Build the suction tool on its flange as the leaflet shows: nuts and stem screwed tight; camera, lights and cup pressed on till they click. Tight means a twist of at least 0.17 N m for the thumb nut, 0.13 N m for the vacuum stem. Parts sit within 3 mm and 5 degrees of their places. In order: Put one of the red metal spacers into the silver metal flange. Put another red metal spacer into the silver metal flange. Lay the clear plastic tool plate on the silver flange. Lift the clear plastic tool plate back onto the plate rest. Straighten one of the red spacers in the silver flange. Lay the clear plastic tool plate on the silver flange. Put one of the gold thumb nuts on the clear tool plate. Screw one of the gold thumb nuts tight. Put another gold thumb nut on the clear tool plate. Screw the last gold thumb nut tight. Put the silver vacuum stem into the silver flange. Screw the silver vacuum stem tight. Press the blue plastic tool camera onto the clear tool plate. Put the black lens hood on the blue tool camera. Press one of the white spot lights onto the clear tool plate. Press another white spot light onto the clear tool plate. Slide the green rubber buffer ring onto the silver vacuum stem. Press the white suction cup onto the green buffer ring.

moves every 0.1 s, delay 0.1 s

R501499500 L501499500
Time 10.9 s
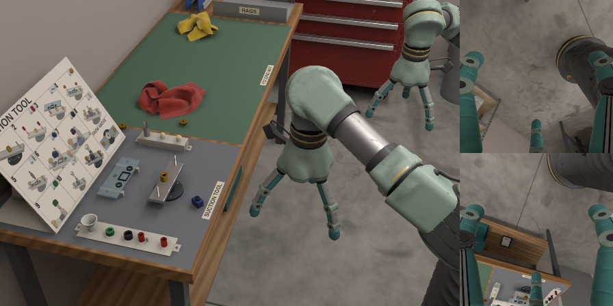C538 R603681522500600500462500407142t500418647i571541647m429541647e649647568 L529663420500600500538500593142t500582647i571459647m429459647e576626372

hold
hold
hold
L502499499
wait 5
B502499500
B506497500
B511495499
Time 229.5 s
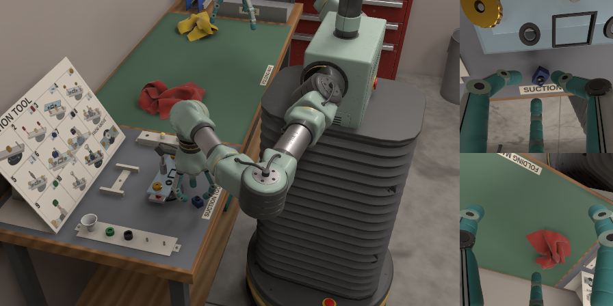C538 R503681658500600500464500407142t500418647i571541647m429541647e547647705 L474733503500600500483500599046t500531646i526484647m474485646e515678446

L502518501
L502515501
L502511501
hold
hold
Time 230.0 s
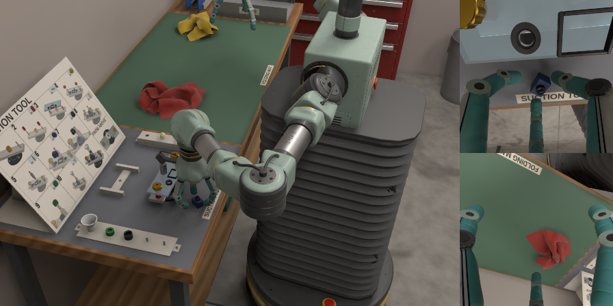C538 R503681658500600500464500407142t500418647i571541647m429541647e547647705 L474739503501600500482500598046t500531646i526484647m474485646e515679446

L501499500
L501499500
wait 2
Lt500496500i495503500m504502500
hold
Lt500496500m504502500
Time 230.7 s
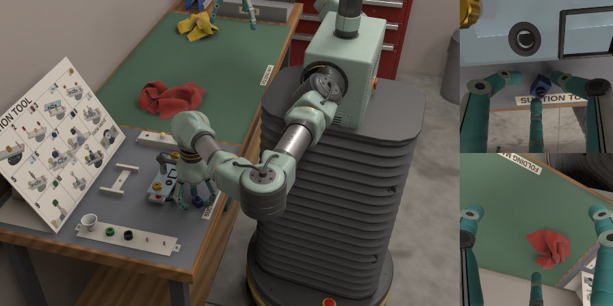C538 R503681658500600500464500407142t500418647i571541647m429541647e547647705 L474740503501600501482500598040t500528646i524486647m476486646e515679446

Lt500496500i495503500m504502500
Lt500496500i495503500m504502500
Lt500496500i495503500m504502500
Lt500496500i495503499m504503500
Lt500501500i495503500m499500500
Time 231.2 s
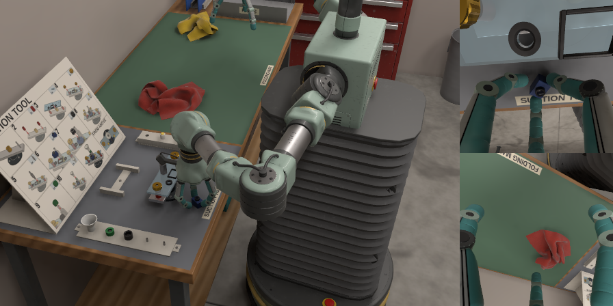C538 R503681658500600500464500407142t500418647i571541647m429541647e547647705 L474740503501600501482500598029t500524647i517490647m480487647e515679446

Li495503500
hold
Li495503500
Li495503500
Li495503500
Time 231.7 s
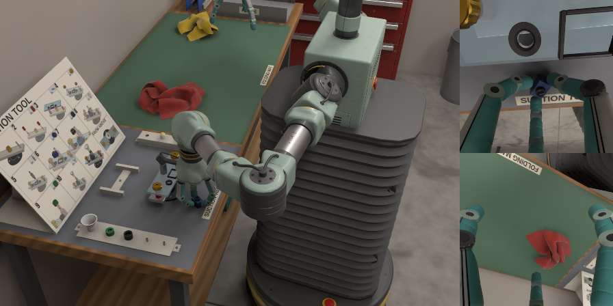C538 R503681658500600500464500407142t500418647i571541647m429541647e547647705 L474740503500600501483500598026t500525647i511494647m479487647e515679446

Li495503500
Li495503499
Lt500497499i496503497m504502498
Lt500493498i492505495m509506497
Li494504496m508505497
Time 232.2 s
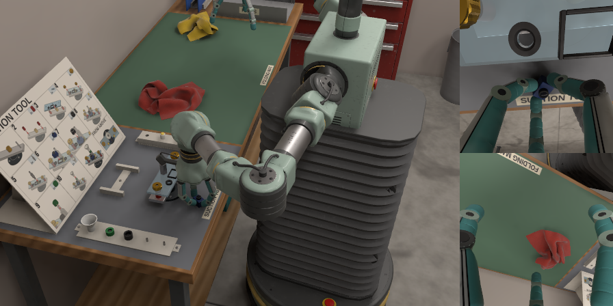C538 R503681658500600500464500407142t500418647i571541647m429541647e547647705 L474740503500600500483500598020t500524646i505497646m479488646e515679446

L501497500t500493498i493504496m509505497
L501494500t500492497i492504495m510506496
L501488501500495501500t500491497i491505494m510507495
L501481501500487501500m510507495
L500472502500474500500
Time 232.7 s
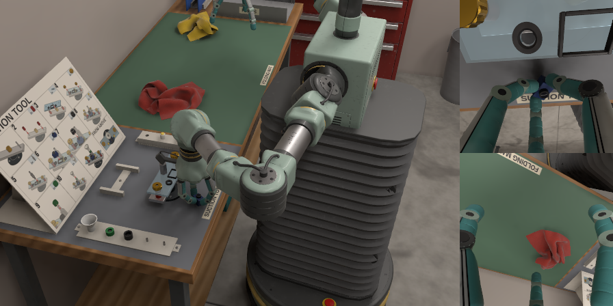C538 R503681658500600500464500407142t500418647i571541647m429541647e547647705 L474737503500600501478499597017t500523646i504498645m481488646e515679446

L498464503500462500500t500491496i491505494m511508495
L496461505500453500500
L494463508500447501500t500490496i490506493m512509494
L492469510501445501500t500489495i488507492m514510493
L490476512501444501500t500488495m514510492
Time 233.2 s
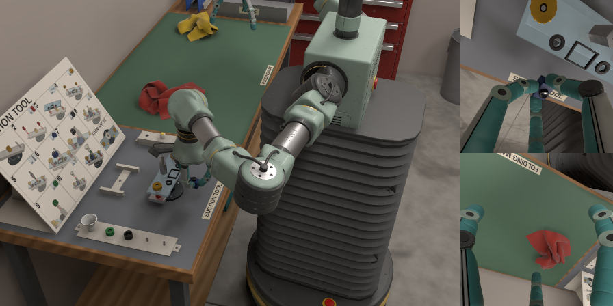C538 R503681658500600500464500407142t500418647i571541647m429541647e547647705 L472724505499600501428499570017t500523646i504498645m481488646e513676447

L489483513502444501500
L487489514502443501500
L486493514502443502500
L487496515502443501500
L487498515503445502500e485488511
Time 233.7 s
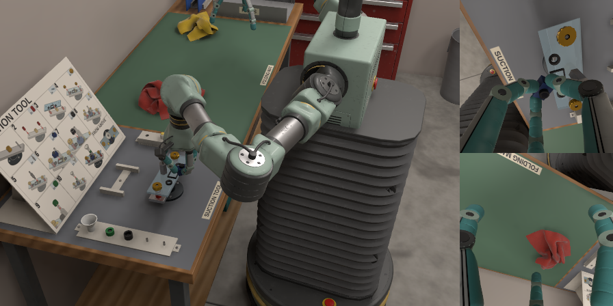C538 R503681658500600500464500407142t500418647i571541647m429541647e547647705 L466719511496600501401496487016t500522646i504498645m482488646e505670451

L488500514503447502500
L490502511503455502500
L493504508502466501500
L496504505502479500500
hold
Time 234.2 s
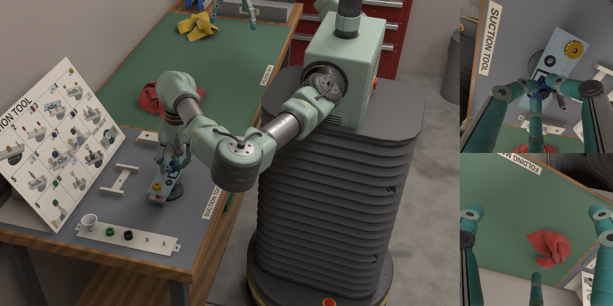C538 R503681658500600500464500407142t500418647i571541647m429541647e547647705 L461720515494600502426496433016t500522646i504498645m482488646e501667454

hold
hold
hold
L503499500500499502500
L504500500500498503500
L505500500501497504500i489506493m513511493
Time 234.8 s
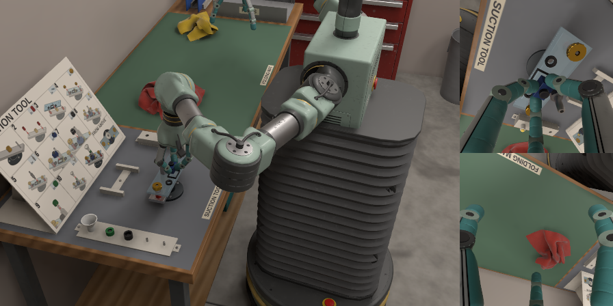C538 R503681658500600500464500407142t500418647i571541647m429541647e547647705 L461720516493600502428496431016t500522646i504498645m482488646e502668454

L505500500501497503500
hold
hold
hold
L502501501499500501500
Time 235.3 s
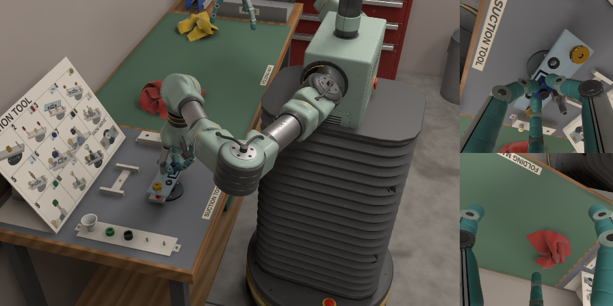C538 R503681658500600500464500407142t500418647i571541647m429541647e547647705 L462721515490599503431495428016t500522646i504498645m482489646e503669453

L502504501
L502506501
L501505501
hold
hold
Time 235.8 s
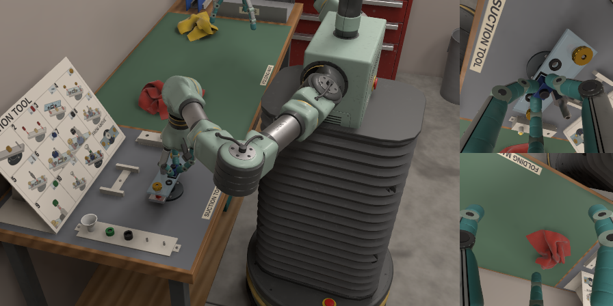C538 R503681658500600500464500407142t500418647i571541647m429541647e547647705 L462723516489599502431494428016t500523646i503498645m481489646e503669453

Li490505493m514511492
hold
hold
hold
L501499500t500487494i490504494
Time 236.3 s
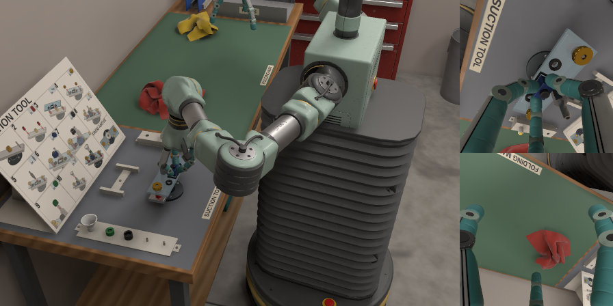C538 R503681658500600500464500407142t500418647i571541647m429541647e547647705 L462723516489599502431494428016t500523646i503498644m481489646e503669453

L500499499
hold
hold
L501500500
hold
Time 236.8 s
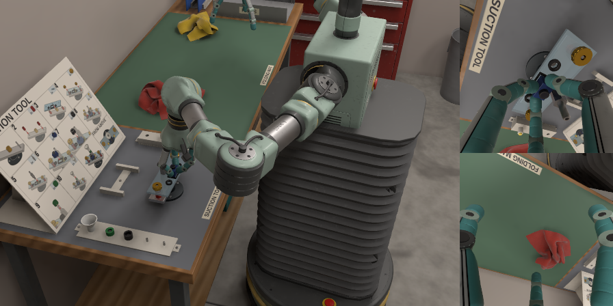C538 R503681658500600500464500407142t500418647i571541647m429541647e547647705 L462723515489599502431494428016t500522646i503497645m482488646e503669453

L502500501
hold
hold
hold
L501500500i491505495m514512492
L501502500
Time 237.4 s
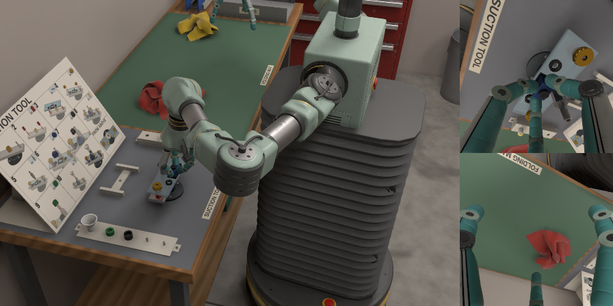C538 R503681658500600500464500407142t500418647i571541647m429541647e547647705 L462724516489599502431494428016t500522646i503497645m481488646e503670453

L501504500
L501506500
L501508500
L501509500
hold
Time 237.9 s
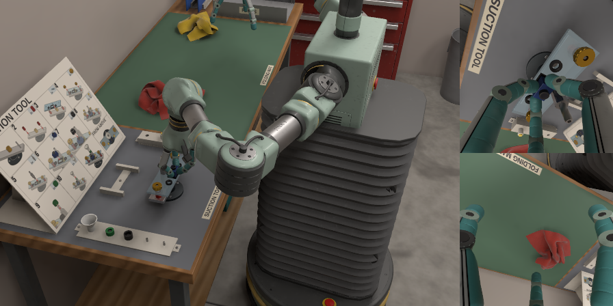C538 R503681658500600500464500407142t500418647i571541647m429541647e547647705 L462724516488599502431493428016t500522645i503498645m482489645e503670453

L501508500t500489496i488507491m514509493
hold
hold
hold
hold
L500503500
